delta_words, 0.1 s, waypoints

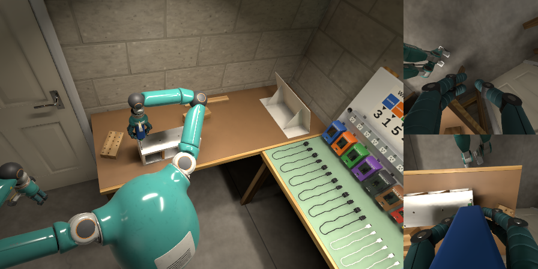R -199 971 775, -1 100 1, -93 0 -36, 35, tips 0 -26 145, 12 25 146, -12 27 146. L -593 1056 437, -1 100 1, -96 -1 29, 14, tips 0 16 146, 12 -15 147, -12 -15 147. Base. Camera 1234, 9 77 64, 99 -12 0

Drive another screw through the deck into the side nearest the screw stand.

R right 1 down 14 away 1 tipright 1 close 15t500535483i500472489m500470488 L left 1 away 1 tipaway 0 open 1i500500500m500501500
